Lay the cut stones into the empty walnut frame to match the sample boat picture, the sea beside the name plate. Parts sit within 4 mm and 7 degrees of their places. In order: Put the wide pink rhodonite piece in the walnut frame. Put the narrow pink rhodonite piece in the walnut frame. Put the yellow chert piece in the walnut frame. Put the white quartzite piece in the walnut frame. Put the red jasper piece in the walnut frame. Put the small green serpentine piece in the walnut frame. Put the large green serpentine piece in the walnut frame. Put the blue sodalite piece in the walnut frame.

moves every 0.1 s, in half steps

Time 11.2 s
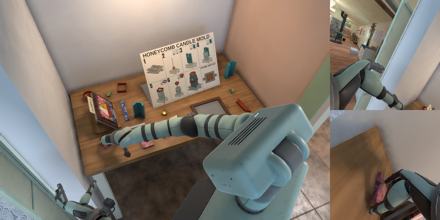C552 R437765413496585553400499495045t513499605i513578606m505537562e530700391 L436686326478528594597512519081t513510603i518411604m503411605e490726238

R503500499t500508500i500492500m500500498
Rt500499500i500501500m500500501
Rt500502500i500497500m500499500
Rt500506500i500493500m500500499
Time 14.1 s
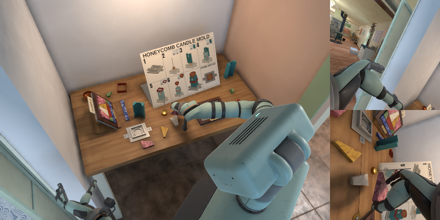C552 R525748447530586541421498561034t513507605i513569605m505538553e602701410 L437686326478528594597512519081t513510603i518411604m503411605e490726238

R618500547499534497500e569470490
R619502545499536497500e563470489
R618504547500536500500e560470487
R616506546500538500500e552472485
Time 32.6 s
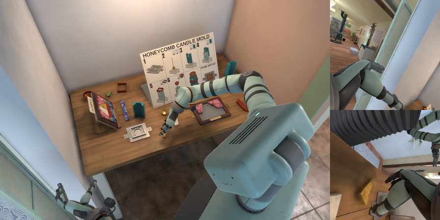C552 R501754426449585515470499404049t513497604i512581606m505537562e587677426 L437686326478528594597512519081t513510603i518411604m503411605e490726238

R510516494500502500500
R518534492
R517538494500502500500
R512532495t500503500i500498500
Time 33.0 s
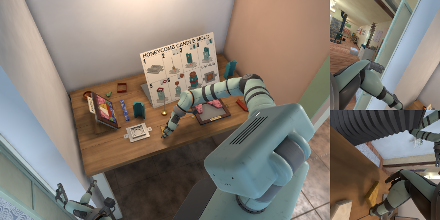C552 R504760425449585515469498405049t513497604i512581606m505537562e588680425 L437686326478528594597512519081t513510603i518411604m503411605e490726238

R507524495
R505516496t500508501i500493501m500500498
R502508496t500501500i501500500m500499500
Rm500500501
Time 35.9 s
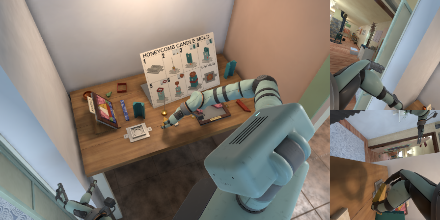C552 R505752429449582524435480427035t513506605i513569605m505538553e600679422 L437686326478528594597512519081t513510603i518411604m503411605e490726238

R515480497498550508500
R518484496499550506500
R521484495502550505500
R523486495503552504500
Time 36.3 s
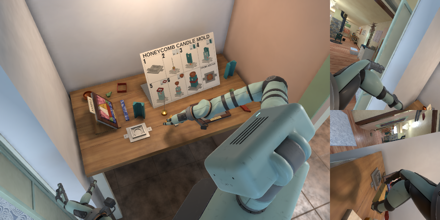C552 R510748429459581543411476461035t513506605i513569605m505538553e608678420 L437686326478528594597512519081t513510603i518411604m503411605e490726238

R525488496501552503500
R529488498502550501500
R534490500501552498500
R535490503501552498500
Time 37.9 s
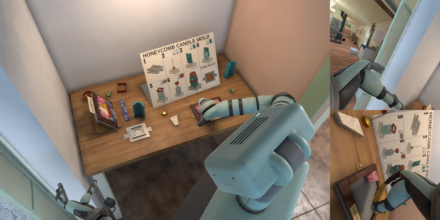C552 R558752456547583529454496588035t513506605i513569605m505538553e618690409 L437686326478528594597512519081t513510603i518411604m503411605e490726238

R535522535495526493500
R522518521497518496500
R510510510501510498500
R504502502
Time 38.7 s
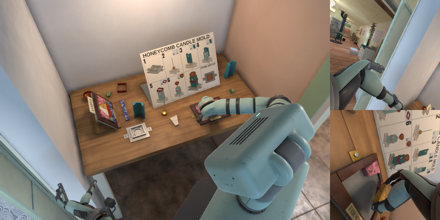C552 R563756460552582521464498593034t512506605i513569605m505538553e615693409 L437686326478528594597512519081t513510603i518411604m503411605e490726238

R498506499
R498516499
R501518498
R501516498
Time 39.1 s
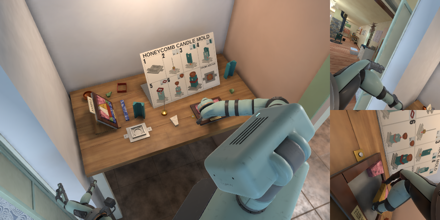C552 R563760460552582521464498593034t512506605i513569605m505538553e614695408 L437686326478528594597512519081t513510603i518411604m503411605e490726238

R501512498
R499510497t501511499i500490499
Rt500504500i500497500
R501498498t500499500i500501500
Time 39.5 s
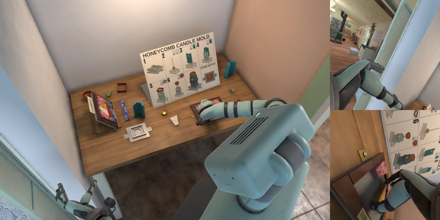C552 R562763460552583521464498593035t512506604i513570605m505538553e613696408 L437686326478528594597512519081t513510603i518411604m503411605e490726238

Rt500499500
Rt500498500i500501500
Rt500498500i500502500
Rt500496500i500504500
Rt500497500
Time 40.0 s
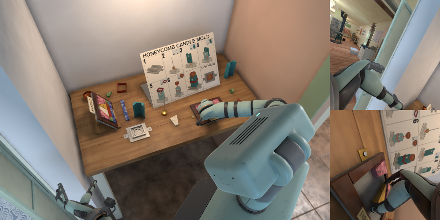C552 R563763460552582521464498593041t512502605i513573605m505538553e613696408 L437686326478528594597512519081t513510603i518411604m503411605e490726238

Rt500499500i500504500m500499504
Ri500502500m500498506
R501496498502500501500t501501500m500499507
R505490498511500504500m500500505
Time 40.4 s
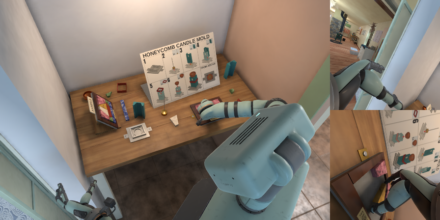C552 R563762460552582523464497593041t512502605i513576605m505536559e613696408 L437686326478528594597512519081t513510603i518411604m503411605e490726238

R511484497523500508500m500501504
R511484497525500509500e517498489
R510488499519500506500m500500502e513496493
R503492506510500503500
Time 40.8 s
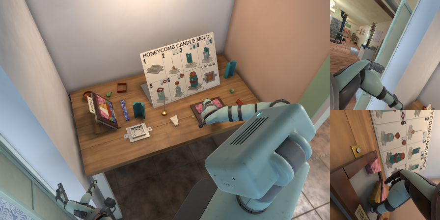C552 R565760461547581535465481592042t513502605i513576605m505537562e617696406 L437686326478528594597512519081t513510603i518411604m503411605e490726238

R496498516504500502500
R490500522
R490498522
R492496518
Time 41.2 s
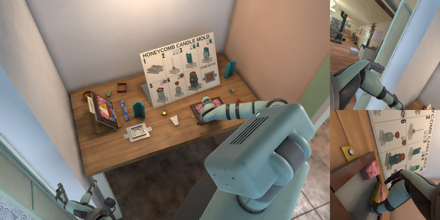C552 R563760466547581536465480592041t513502605i513576605m505537562e615696407 L437686326478528594597512519081t513510603i518411604m503411605e490726238

R496498511
hold
R500494500
R500488496
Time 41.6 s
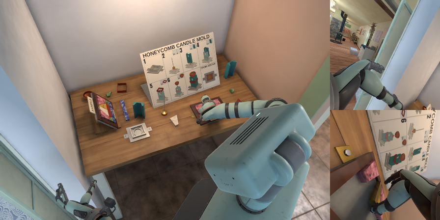C552 R563760467547581536465480592042t513502605i513576605m505537562e614696408 L437686326478528594597512519081t513510603i518411604m503411605e490726238

R501480494
R502470496
R499462497
R499474497
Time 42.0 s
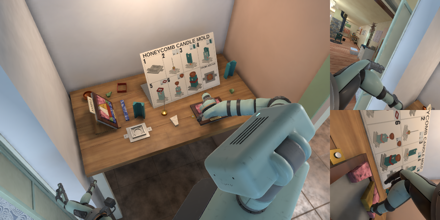C552 R563754466547581536465480592042t513502605i513576605m505537562e616694408 L437686326478528594597512519081t513510603i518411604m503411605e490726238

R501488498
hold
hold
R488484493494496494500t500502500i500497500
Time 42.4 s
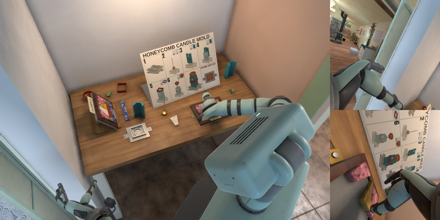C552 R562754466547581535465481592041t513502605i513576605m505537562e616693408 L437686326478528594597512519081t513510603i518411604m503411605e490726238

R473468487486492488500t500504500i500495500e488484518
R467444482481486485500t500504500
R461424479476480485500t500504500i500496500
R455420473474470486500t500504500
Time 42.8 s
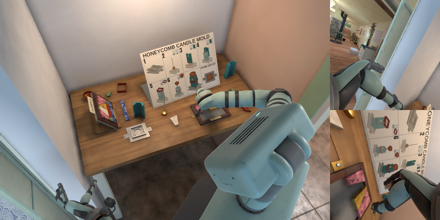C552 R555741462552580530452499588035t513506605i513570605m505537562e614688413 L437686326478528594597512519081t513510603i518411604m503411605e490726238

R450422470474464486500t500499500i500499500
R447428471473460487500t500504500i500495500m500500499
R446438473474458490500t500501500i500499500m499500500
R444448474476456494500t500504500i500496500m500500499
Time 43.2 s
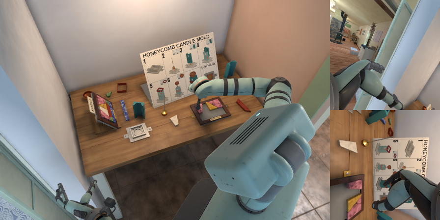C552 R545729457551581530431517570031t513509605i513567605m505537562e611678418 L437686326478528594597512519081t513510603i518411604m503411605e490726238

R441458474478454495500t500501500i500502500m500500501
R440468476480454496500
R440478476480454498500
R444492478482452499500
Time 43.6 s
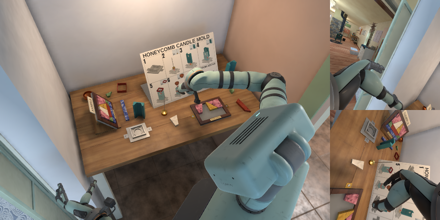C552 R530722451541584534411530534031t513510605i513569605m505537563e606675422 L437686326478528594597512519081t513510603i518411604m503411605e490726238

R446502482487452499500
R449514481489452503500
R454524479490452506500
R464542478495452509500
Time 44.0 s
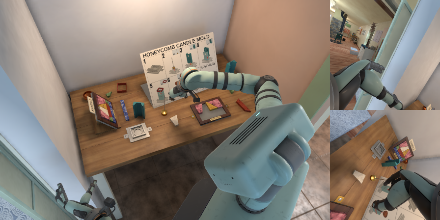C552 R519727448526588540404529497031t513510605i513569605m505537563e601680422 L437686326478528594597512519081t513510603i518411604m503411605e490726238

R474560477497452514500
R488574480498460524500
R499580486500470534500
R506570485503478536500
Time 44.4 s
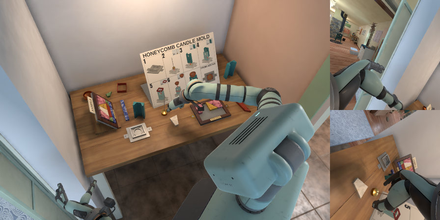C552 R515744444497591542405511471031t513510605i513569605m505537563e605690416 L437686326478528594597512519081t513510603i518411604m503411605e490726238

R509554484508484532500e538548452
R508542486508492523500
R504530489506496515500
R501516494504498509500
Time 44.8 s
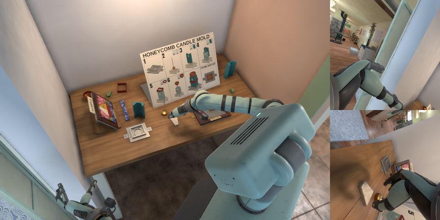C552 R516752442482587545406498465031t513510605i513569605m505537563e611698408 L437686326478528594597512519081t513510603i518411604m503411605e490726238

hold
hold
hold
R502518501498502499500
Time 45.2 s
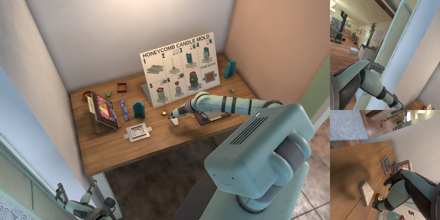C552 R515753442480587546406497465031t513510605i513569605m505537563e611699407 L437686326478528594597512519081t513510603i518411604m503411605e490726238

R501540503
R501540503
R500532500t500502500i500498500
R501524498t500504500i500496500m500500499
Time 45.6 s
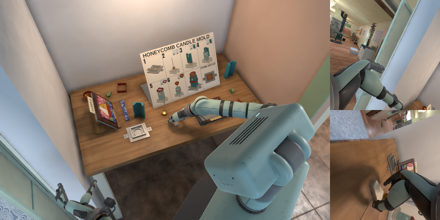C552 R516763443481587545406497466030t513510605i513569605m505537563e609702406 L437686326478528594597512519081t513510603i518411604m503411605e490726238

R501516498t500502500i500498500
R501506498t500505500i500496500
Rt500499500i500501500
hold
Rt500502500i500497500
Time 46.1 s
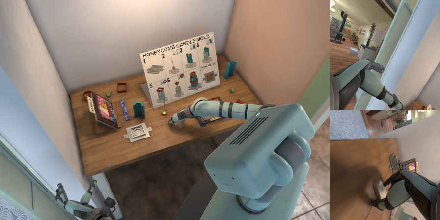C552 R516765443481587545406497466027t513512605i513567605m505537562e608703405 L437686326478528594597512519081t513510603i518411604m503411605e490726238

Rt500505500i500495500
hold
Rt500505500i500495500
Rt500504500i500495500
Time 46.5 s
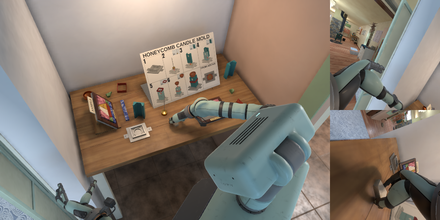C552 R516765443481587545406497466020t513517605i513562605m505536562e608703405 L437686326478528594597512519081t513510603i518411604m503411605e490726238

Rt500504500i500495500
Rt500501500i500498500
Rt500506499i501494499
Rt500511497i501489497m500500497
Rt501514496i502486496
Ri501487496
Rt501515497i502486497m500500497
hold
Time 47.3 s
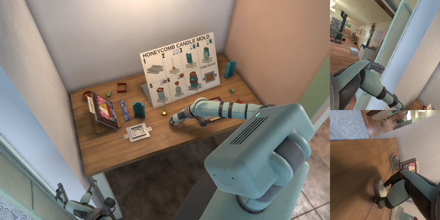C552 R516765443481587545406497466016t513519604i513558605m505537559e608703405 L437686326478528594597512519081t513510603i518411604m503411605e490726238

Rm500500497
hold
R501496498500502500500i501486496m500500497
R504484500499510502500
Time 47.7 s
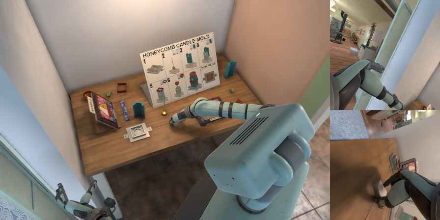C552 R516764443481587546406497466016t513520605i514559606m505537556e608703405 L437686326478528594597512519081t513510603i518411604m503411605e490726238

R509470500500520504500
R507452492504528509500m500501498
R504442484506532510500
R504454489505542507500e492566420
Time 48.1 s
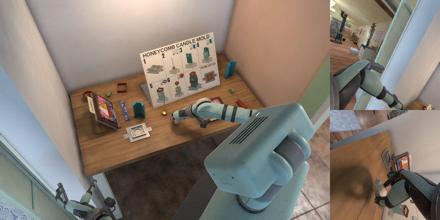C552 R517757442485586549402493482016t513519605i513558606m505537553e612708397 L437686326478528594597512519081t513510603i518411604m503411605e490726238

R502476496504552505500
R500484500504556502500
R499484497503556499500
R501484494501556498500
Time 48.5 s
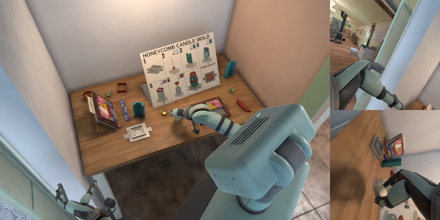C552 R518752442504585553403490524016t513519605i513558605m505538553e602724379 L437686326478528594597512519081t513510603i518411604m503411605e490726238

R504486493499556497500
R506492494497556496500e420528447
R506496494495554497500e434516471
R507502495495552497500e448508490
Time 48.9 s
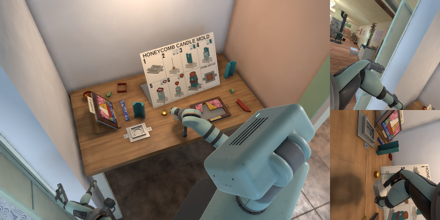C552 R521751441526586544421493561016t513519605i513558605m505538553e586730368 L437686326478528594597512519081t513510603i518411604m503411605e490726238

R507510495495548497500e459502500
R506526497495542497500e468500505
R504538500496534498500e477498508
R504538500497524501500e489498512
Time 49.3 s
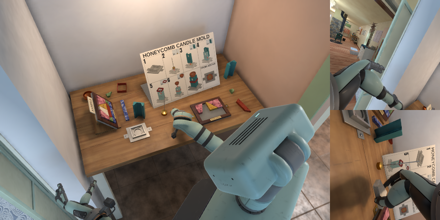C552 R522755440539587531443496582016t513519605i513558605m505538553e580730368 L437686326478528594597512519081t513510603i518411604m503411605e490726238

R503532499497516501500e500496516
R503526499e506496517
R503518499500502500500e508496514
R501512498e507498508
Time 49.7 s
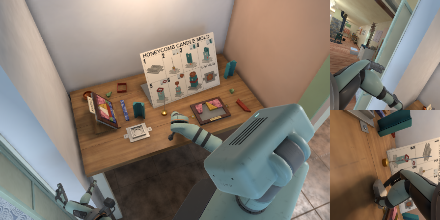C552 R523763440542587526451497587016t513519605i513558605m505538553e580729372 L437686326478528594597512519081t513510603i518411604m503411605e490726238

R501506498t501511497i501489497
R501502498t500504499i500496499
Rt500499500i500501500
Rt500499500i500501500
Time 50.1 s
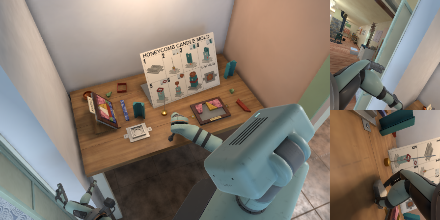C552 R523765440542587526451497587018t513518605i513560606m505538553e581729372 L437686326478528594597512519081t513510603i518411604m503411605e490726238

R501496498t500498500i500502500
Rt500498500i500502500
Rt500495500i500505500m500500501
Rt500494500i500506500m500499505
Rm500500505
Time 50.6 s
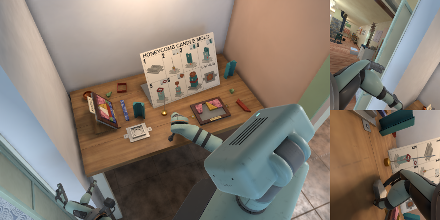C552 R523764440542587526451497587023t513515605i513563606m505538553e581729372 L437686326478528594597512519081t513510603i518411604m503411605e490726238

Rm500500505
Rt500499500m500500505
hold
Rm500499503
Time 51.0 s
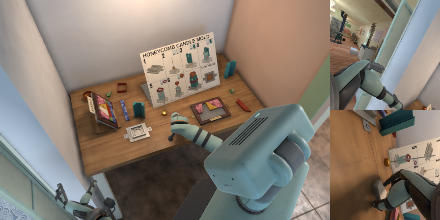C552 R523764440542587526451497587029t513511605i513567606m505537561e581729372 L437686326478528594597512519081t513510603i518411604m503411605e490726238

Rm500500502
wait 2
R501472498
R501444498500498500500
R501424498500490500500
